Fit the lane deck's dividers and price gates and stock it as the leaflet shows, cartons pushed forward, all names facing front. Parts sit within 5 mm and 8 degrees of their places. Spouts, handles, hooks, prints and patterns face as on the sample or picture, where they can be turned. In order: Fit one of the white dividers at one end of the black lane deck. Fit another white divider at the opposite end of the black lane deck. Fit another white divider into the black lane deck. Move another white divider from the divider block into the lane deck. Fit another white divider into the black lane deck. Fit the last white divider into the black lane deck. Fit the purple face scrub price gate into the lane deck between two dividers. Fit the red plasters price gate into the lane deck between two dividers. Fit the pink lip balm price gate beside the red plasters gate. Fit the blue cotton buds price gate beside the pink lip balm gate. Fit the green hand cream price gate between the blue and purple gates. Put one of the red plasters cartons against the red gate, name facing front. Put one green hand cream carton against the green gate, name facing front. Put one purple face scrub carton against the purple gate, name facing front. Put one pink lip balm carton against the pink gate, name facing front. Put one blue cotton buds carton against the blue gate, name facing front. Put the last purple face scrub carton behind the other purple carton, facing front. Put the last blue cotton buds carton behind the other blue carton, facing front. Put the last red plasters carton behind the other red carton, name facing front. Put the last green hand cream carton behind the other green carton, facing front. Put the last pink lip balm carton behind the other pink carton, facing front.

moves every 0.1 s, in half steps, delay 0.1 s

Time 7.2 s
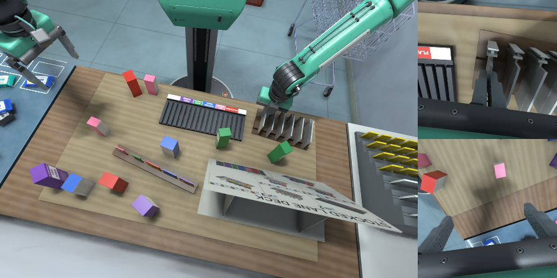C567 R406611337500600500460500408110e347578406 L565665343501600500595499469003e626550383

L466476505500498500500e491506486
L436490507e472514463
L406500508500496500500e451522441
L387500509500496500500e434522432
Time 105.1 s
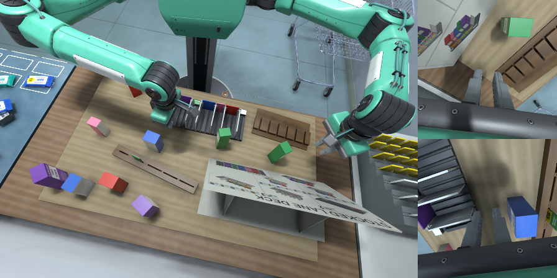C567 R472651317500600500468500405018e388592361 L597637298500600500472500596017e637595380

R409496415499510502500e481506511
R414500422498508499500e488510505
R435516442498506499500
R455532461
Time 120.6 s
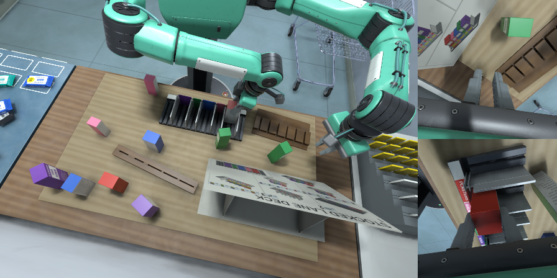C567 R532655343474596504481499402038e455587351 L597637298500600500472500596017e637595380

R498500504502500501515
hold
R498500504
hold
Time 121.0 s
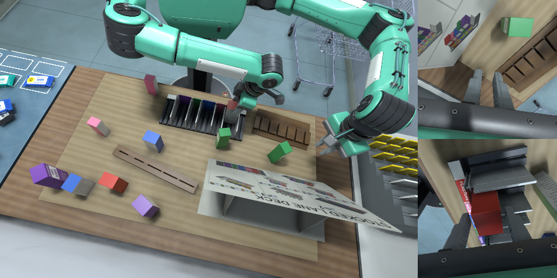C567 R532655343473596505481500402053e455587351 L597637298500600500472500596017e637595380

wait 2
R499484502
R499470502
R497456501
R496450498499498497491
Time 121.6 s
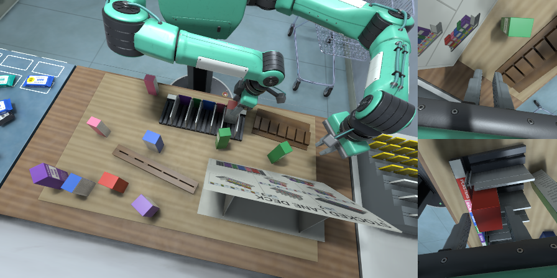C567 R532651343474596505481500402053e455584352 L597637298500600500472500596017e637595380

R490462484498492495500
R483484462499486488500
R474496428498476479500
R464498403498466474500
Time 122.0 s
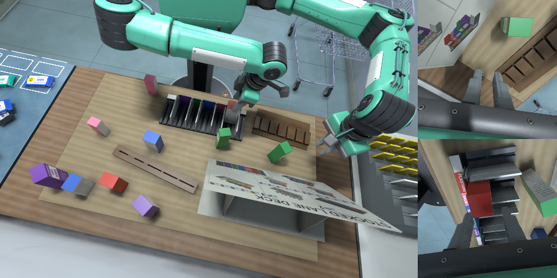C567 R530645337480598503490500401044e447583351 L597637298500600500472500596017e637595380

R463498402499464472500
R469498421498470477500
R479498449499480484500
R490496475500488491500
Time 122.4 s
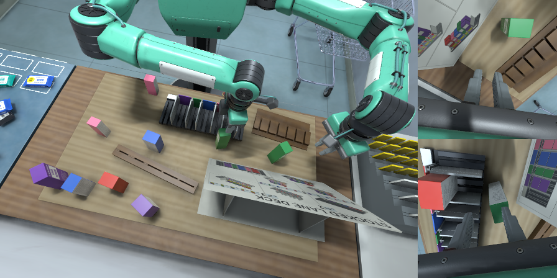C567 R524645317498600499513500401044e436589349 L596637298500600500472500596017e637595380

hold
hold
hold
hold
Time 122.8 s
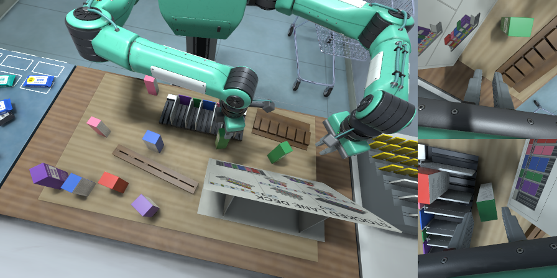C567 R523645315500600500517499401044e435589349 L597637298500600500472500596017e637595380

R497512501500500500497
R497526501501500503496
R496542503
R498548504500500500497
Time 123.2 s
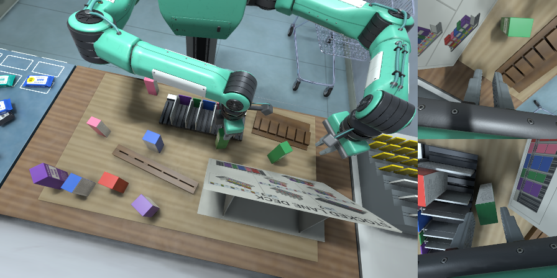C567 R523650315499600500517500401040e436592349 L597637298500600500472500596017e637595380

R498534504
R497510501498500499497
hold
R498496504500500500497
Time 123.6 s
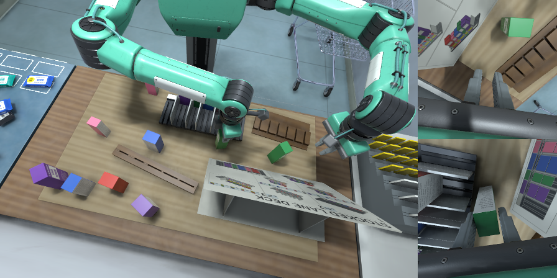C567 R523655315500600499517500401034e435594348 L597637298500600500472500596017e637595380

R498498504
R499498502500500500497
hold
hold
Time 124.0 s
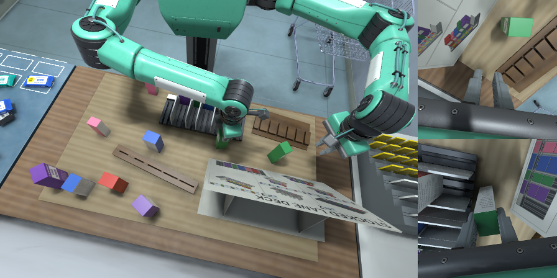C567 R523655315499600500517500401029e436594348 L597637298500600500472500596017e637595380

hold
R496488503
R496470503
R499438502
R498410504500502500500
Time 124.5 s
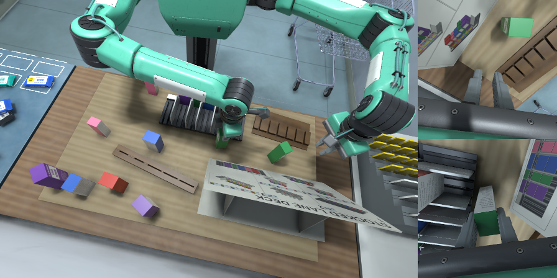C567 R523650315499600500517500401029e436591349 L597637298500600500472500596017e637595380

R495410509500510500500e502452510
R489424517500520500500e495454511
R475454532500546500500
R462480548500574500500
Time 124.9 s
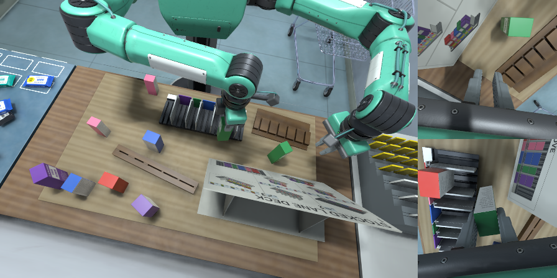C567 R522633317499600500505500400029e433581351 L597637298500600500472500596017e637595380

R454494559500592500500
R451496565500600500500
R449498568500604500500
R450500567500604500500
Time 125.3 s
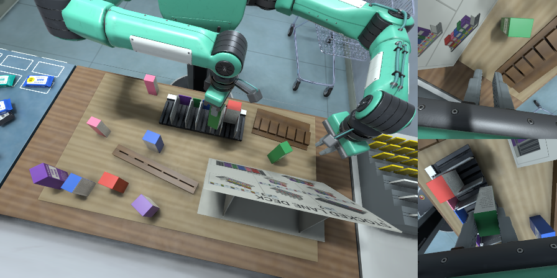C567 R512632330500600500440499420029e420575354 L596637298500600500472500596017e637595380

R450502567502604501500e450466524
R451502565502600501500e455464526
R456502560500594500500e458468525
R463502551500578500500e467476521
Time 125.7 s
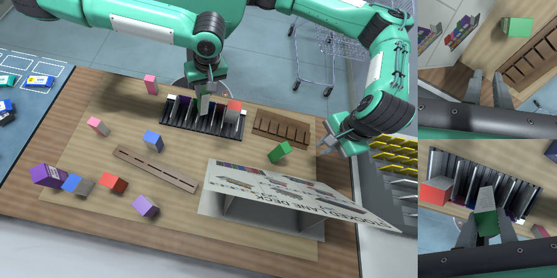C567 R501633344499600500401499485029e408567360 L597637298500600500472500596017e637595380

R476500533502550501500e482484513
R486500518502526501500
hold
R498498504500502500500
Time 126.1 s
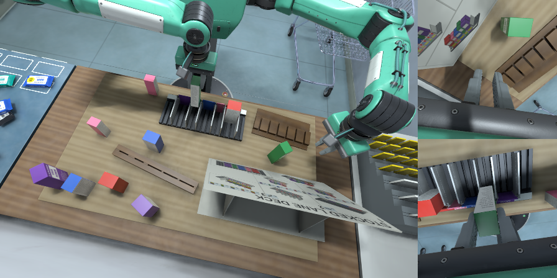C567 R497633350499600500402499518029e405565362 L597637298500600500472500596017e637595380

hold
hold
R497506501
R496516500499500497500
R496534500
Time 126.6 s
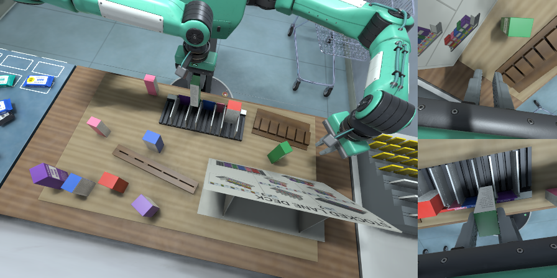C567 R497635350500600500402500518029e405566362 L597637298500600500472500596017e637595380

R497550501
R498556504
R500552504
R499540506
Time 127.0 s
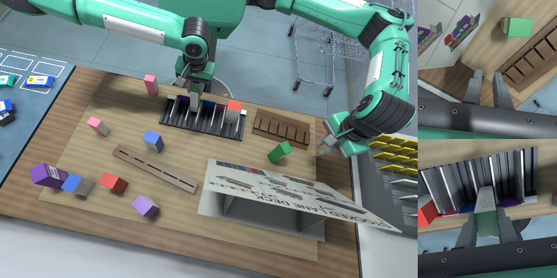C567 R497645349501600500402500518029e406571359 L597637298500600500472500596017e637595380

R498524504
R496512503
hold
hold
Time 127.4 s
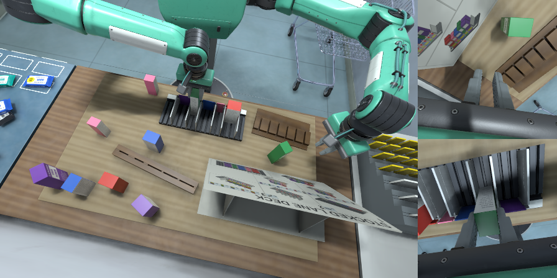C567 R497650350501600500402501518029e406573358 L597637298500600500472500596017e637595380

R498500504500500500515
hold
hold
R499498502
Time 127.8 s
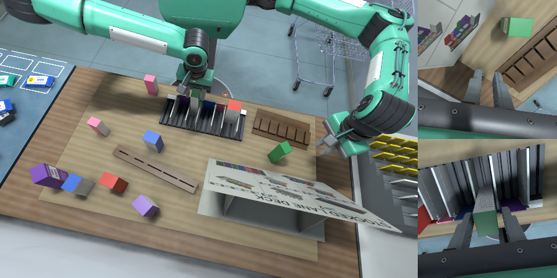C567 R497651350501600500402501518044e406573358 L597637298500600500472500596017e637595380

hold
hold
hold
R497484501
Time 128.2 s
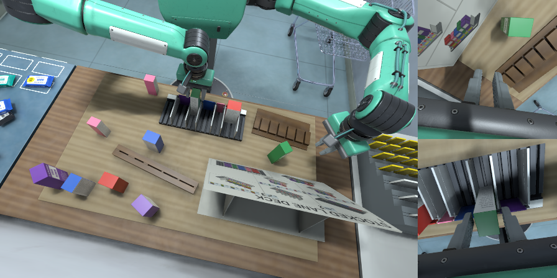C567 R497651350501600500402501518044e406573358 L597637298500600500472500596017e637595380

R497468501
R498452504
R496446500500500500508
R480462490500498500500
